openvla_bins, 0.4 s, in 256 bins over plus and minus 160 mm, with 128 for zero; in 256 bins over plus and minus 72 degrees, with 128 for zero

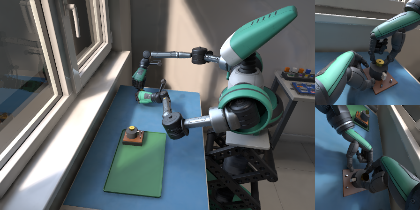R -108 -101 1466, -5 81 59, -44 51 -74, 10, tips 15 29 124, 15 65 126, 6 43 74, -10 40 66, -21 39 60. L -101 -50 1455, -25 15 96, 95 21 21, 24, tips 17 -20 124, 15 -74 126, 6 -44 74, -10 -40 66, -21 -39 60. Base. Camera 835, 4 -81 -58

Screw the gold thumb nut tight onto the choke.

128 128 128 126 170 158 0 129 134 126 129 123 125 128 128 125 128 128 125 129 128 125 128 128 128 128 128 128 97 128 128 128 128 128 128 128 128 128 128 128 128 128 128 128 128 128 128
